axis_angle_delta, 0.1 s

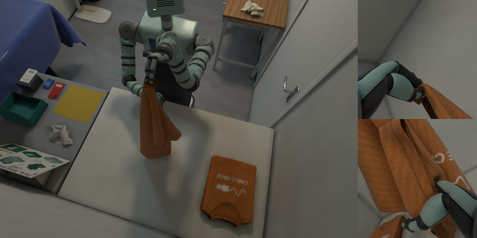R 553 168 258, 37 92 -17, 93 -37 0, 49, tips 12 8 105, 18 72 106, 3 69 106. L 597 140 771, 94 8 -32, -32 -3 -95, 0, tips 12 -30 105, 18 -42 105, 4 -44 106. Base. Camera 938 335 1315, -40 -11 -91, -29 96 1

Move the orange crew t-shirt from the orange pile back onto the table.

right position: 0.1 -0.1 0.0; rotation: 0.47 -0.19 0.86 0.1; gripper: 4.2; thumb: 0.0 0.4 0.0; index: 0.0 -0.3 0.0; middle: 0.0 -0.6 0.0
left position: 0.0 0.0 0.0; gripper: 0.0; thumb: 0.8 -4.4 -2.9; index: -0.5 3.0 -1.9; middle: 0.0 1.7 -1.1
base: 0.0 0.0 0.0
